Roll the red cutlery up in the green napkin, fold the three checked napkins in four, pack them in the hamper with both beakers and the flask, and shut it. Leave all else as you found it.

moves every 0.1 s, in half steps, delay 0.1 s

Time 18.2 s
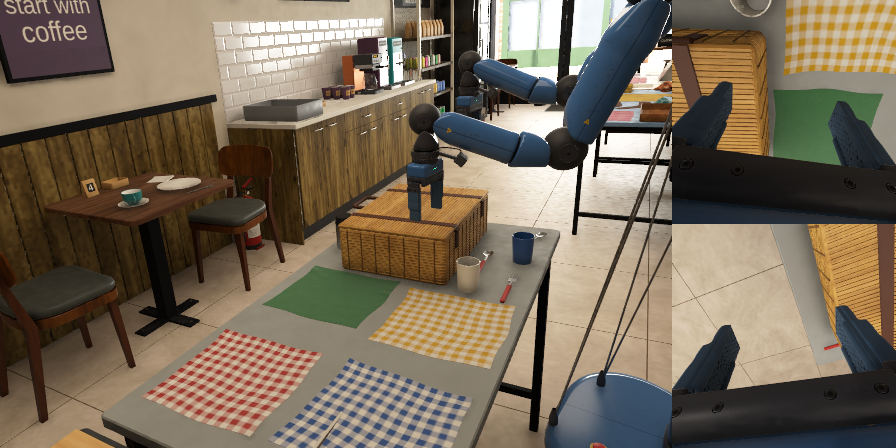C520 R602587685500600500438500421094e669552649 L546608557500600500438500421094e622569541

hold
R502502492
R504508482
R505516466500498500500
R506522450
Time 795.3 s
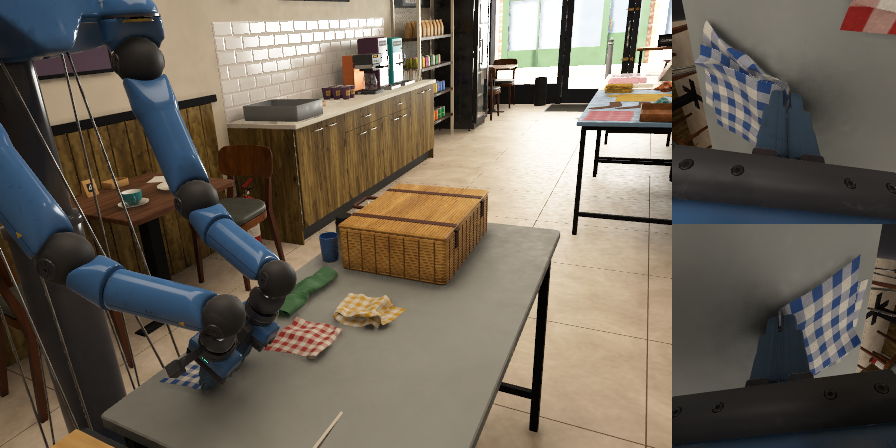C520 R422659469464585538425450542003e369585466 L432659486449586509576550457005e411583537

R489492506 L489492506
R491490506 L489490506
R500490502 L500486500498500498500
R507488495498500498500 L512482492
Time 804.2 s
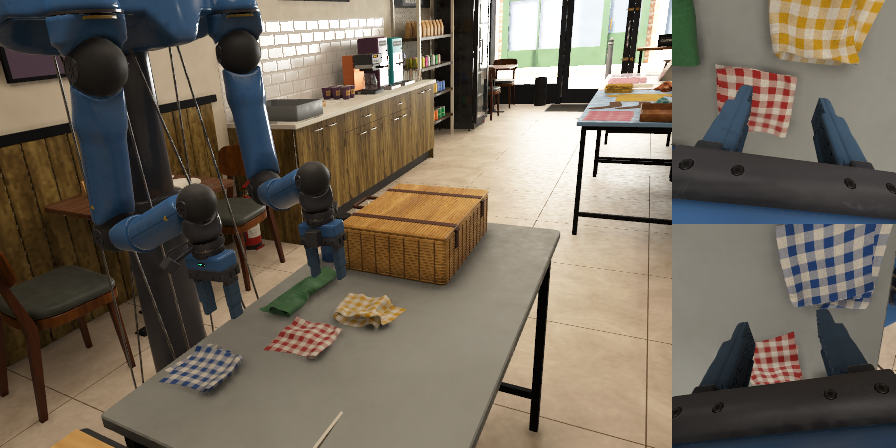C520 R433627481508600496413509549061e365594526 L485630523507600495587491452059e442594592

R477498491 L479500492 B507509500
R481500494 L481500494 B506507500
R485500493 L485500493 B505506500
R487500493 L487498493 B505505500
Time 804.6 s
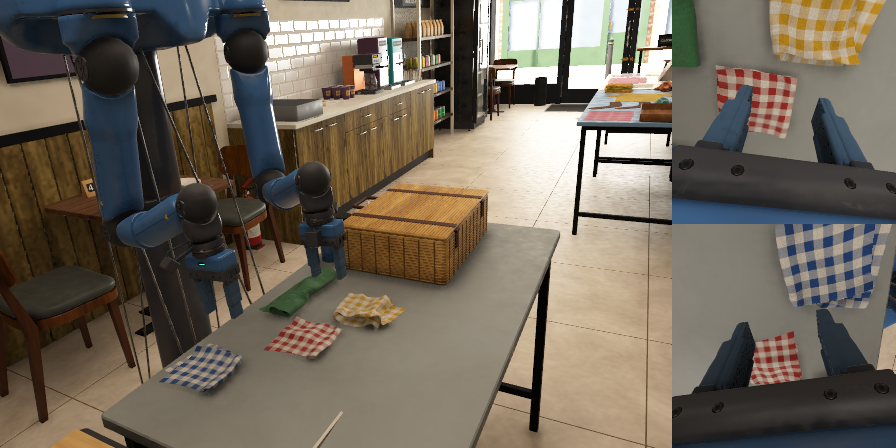C520 R432627481508600496413509549061e368594531 L485630523507600495587491452059e446594594

R489500496 L489498496 B504504500
R492500498 L492500498 B502503500
R496500499 L496500499 B501502500
hold
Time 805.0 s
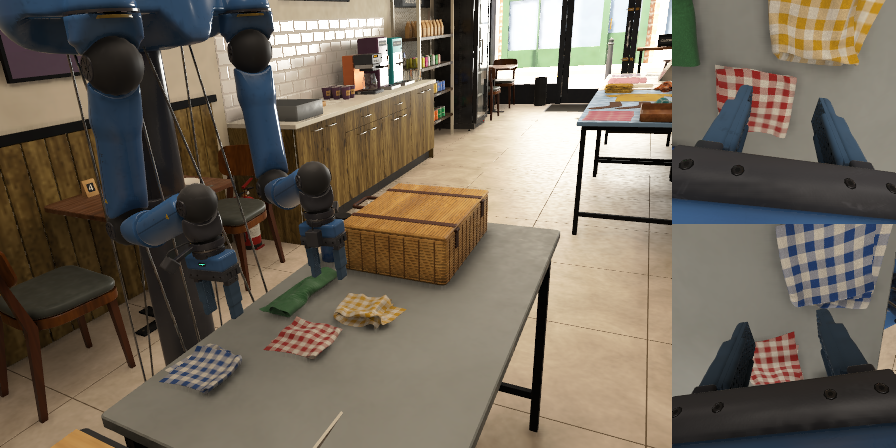C520 R433627481508600496413509549061e370593533 L485630523507600495587491452059e448594595

L498498500
hold
hold
hold
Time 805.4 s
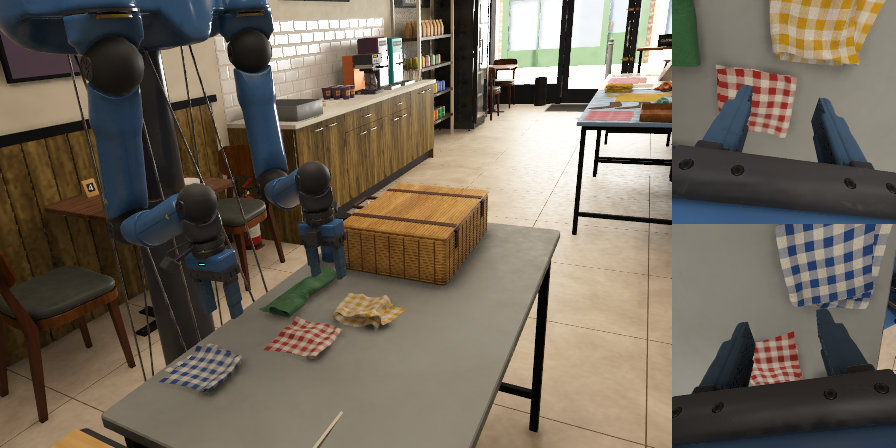C520 R433627481508600496413509549061e370593533 L485630523507600495587491452059e448594595

hold
R500496500 L500496500
R500484500e500486500 L500484500e500486500
R500470500e500468500 L500470500e500468502
R500464500e498460502 L500464500e500460502
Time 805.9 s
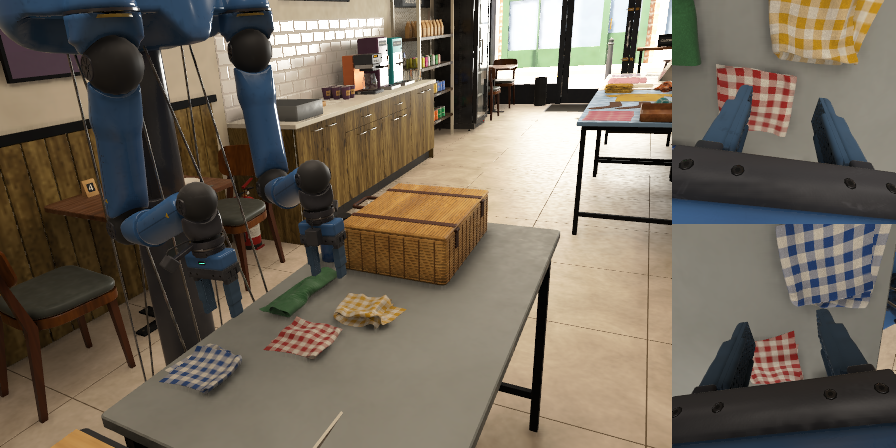C520 R433625481508600496413509549061e371592533 L485628523507600495587491452059e448593595

R500468502e498464502 L500468502e500466502
R500480502e500478502 L500480502e500478500
hold
hold
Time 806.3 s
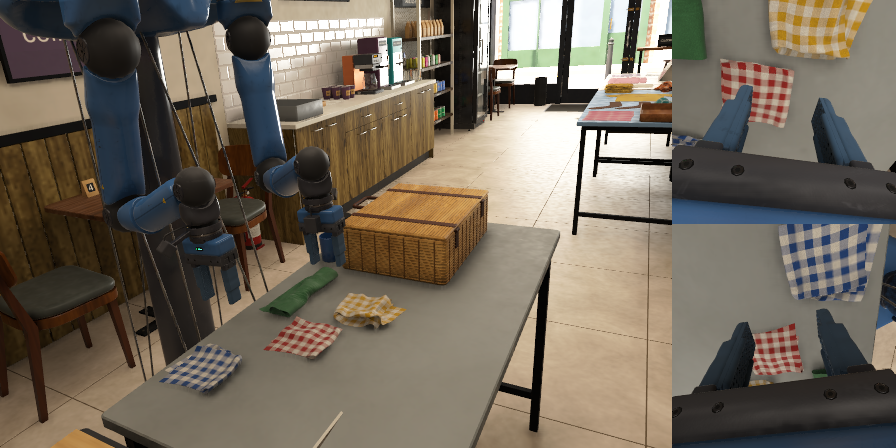C520 R433619481508600496413509549061e370585533 L485622523507600495587491452059e448586595

hold
hold
hold
L504498511
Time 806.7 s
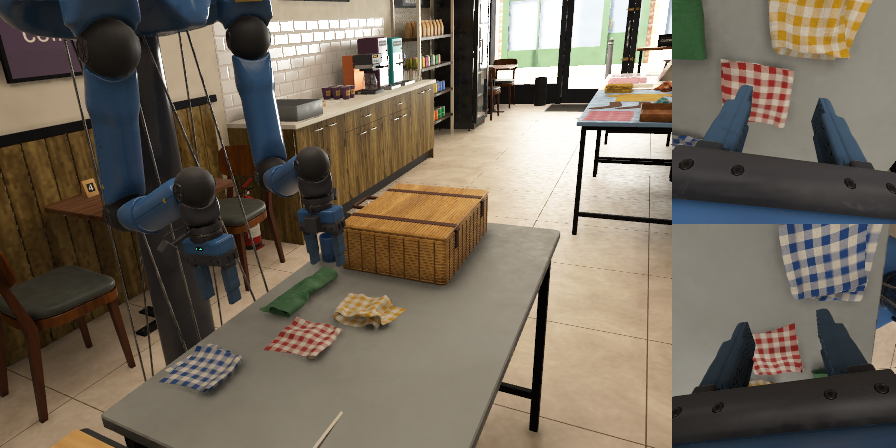C520 R433619481508600496413509549061e370585533 L485622523507600495587491452059e448586595

L511496525
R500498500 L518496541
L525496556500500498497
L532494570
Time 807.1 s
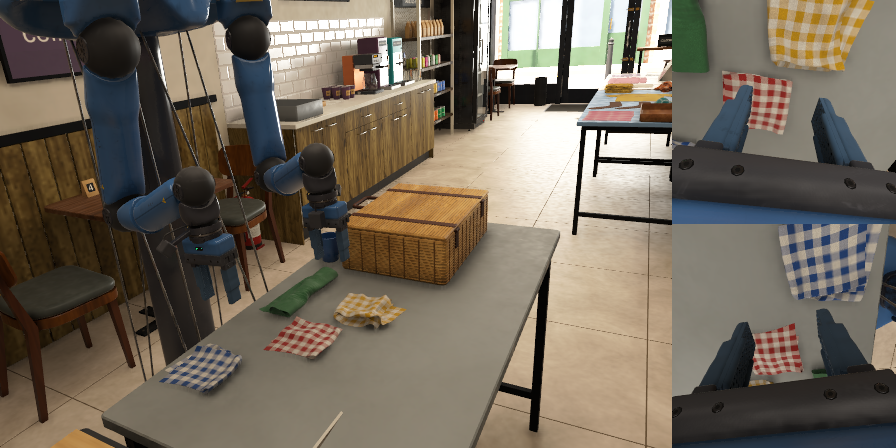C520 R433619481508600496413509549061e370585533 L488621530507600495587491452059e447586599

L538492582
L539492586498500498500
L541492586
L541492588500500498497
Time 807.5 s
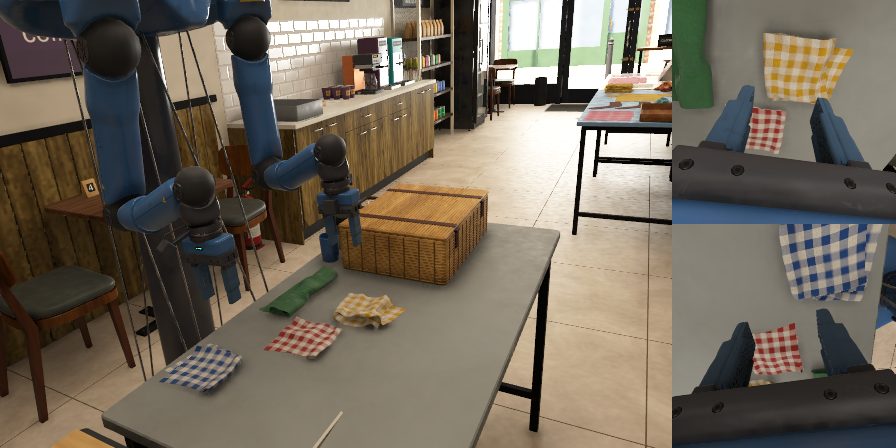C520 R433619481508600496413509549061e371585533 L496619548509599494587489452056e443588608

L541492588500500498495
L541492588
L541494588500500498500
L539494588501500496500
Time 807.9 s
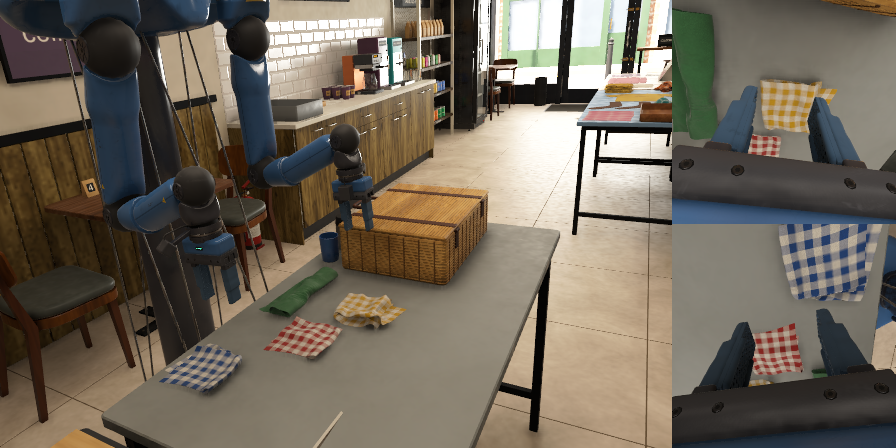C520 R433619481508600496413509549061e371585533 L506618569509599493587488451051e438588614

L536496591499498496496
L533498593499498496500
L533498593499500494500
L532498593499500494500
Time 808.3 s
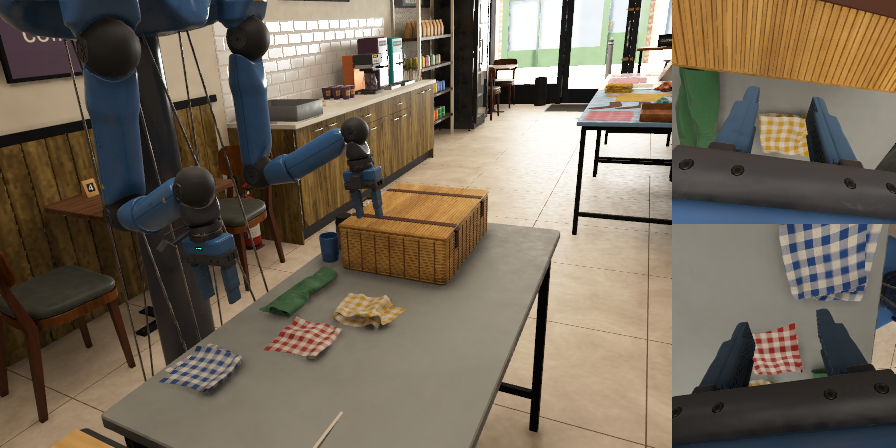C520 R433619481508600496413509549061e371585533 L513617587512599491587485452047e435588614

L532500593497500493497
L532500593497500493500
L532500593499500494500
L532500593499500494500
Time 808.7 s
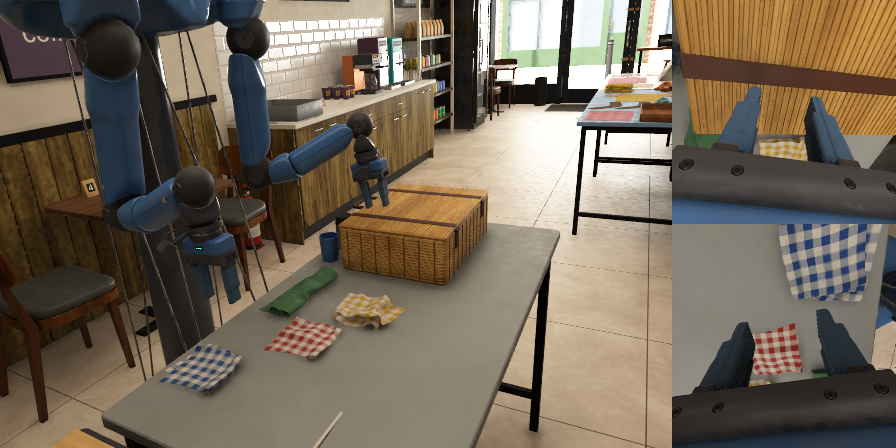C520 R433619481508600496413509549061e371585533 L520617608517598489586480453044e435588613

L532500593497500493496
L523500593498500491500
L511500592498500491500
L494500589496498489500
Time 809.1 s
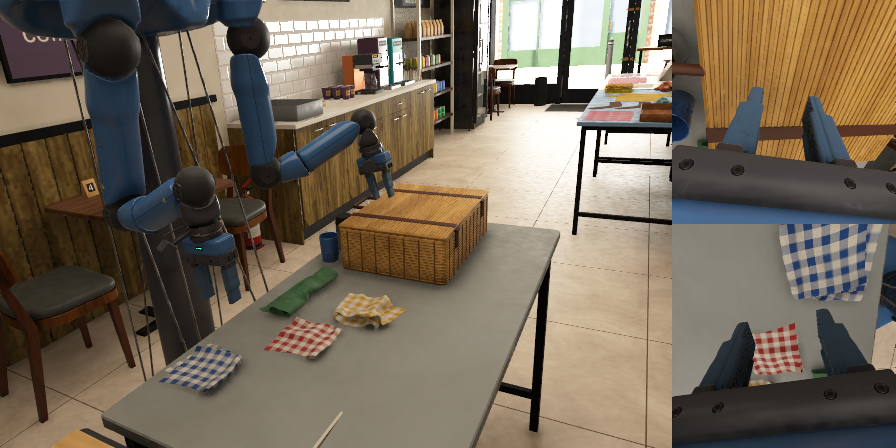C520 R433619481508600496413509549061e371585533 L525617631523596486584473453040e441588613

L479502581493498486497
L464502574493500486500
L455502566493500486500
L452506555493500484500
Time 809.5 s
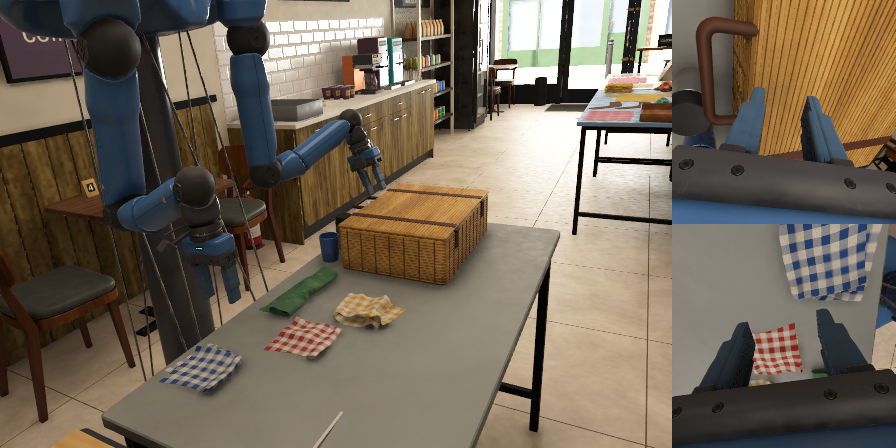C520 R433619481508600496413509549061e371585533 L519617646531593481581463455037e440588613

L452512545493500484496
L452516533493500486500
L457518521494498489500
L467516513496498491500
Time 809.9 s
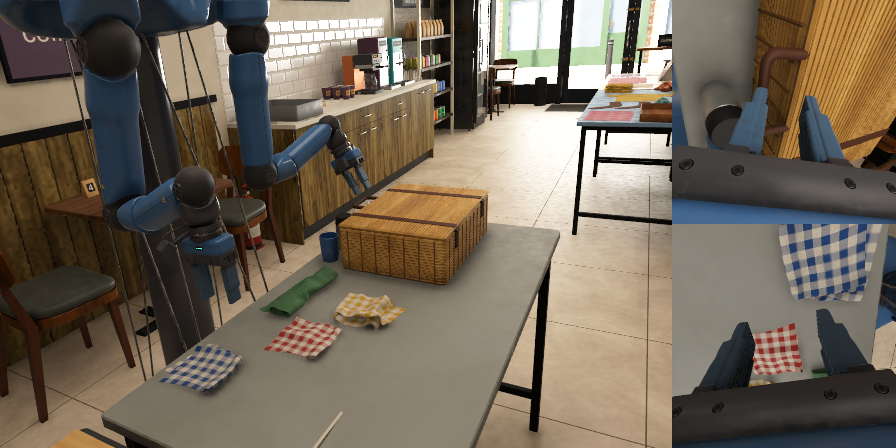C520 R433619481508600496413509549061e371585533 L509620655542587475576451458033e436588609

L478510510497500493500
L489504504
L498500500498500500500
L500500500
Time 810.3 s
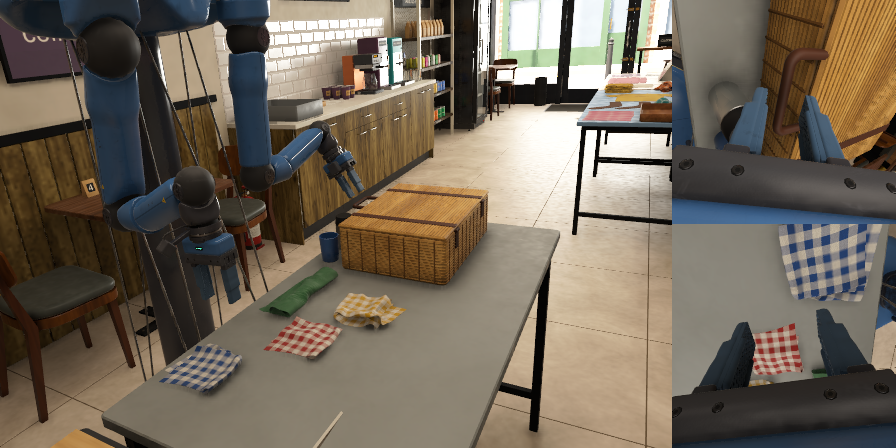C520 R433619481508600496413509549061e371585533 L505622656546585474574447459033e435587606

L500500502500500500500
hold
L500500500
L505508497
L509518494
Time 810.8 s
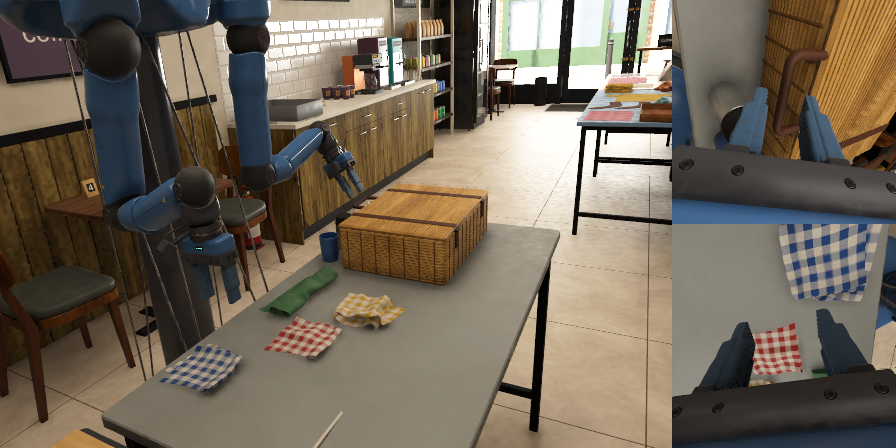C520 R433619481508600496413509549061e371585533 L505622656546585474574447459033e435587606

L512522492
L514522493
L514522493
L512522492
